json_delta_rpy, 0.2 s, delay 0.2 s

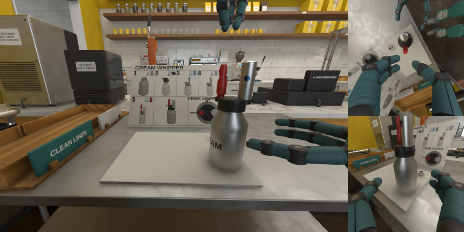R 482 -27 115, 47 87 -15, 88 -47 0, 104, tips 0 -61 145, 12 60 147, -12 60 147. L 522 77 327, 0 0 -100, -97 22 0, 24, tips 0 21 145, 12 -20 147, -12 -20 147. Base. Head 25 17. Camera 192 39 224, 87 40 -29, 42 -91 0

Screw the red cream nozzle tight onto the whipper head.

{"right": {"position": {"x": -0.4, "y": -0.8, "z": -0.2}}}
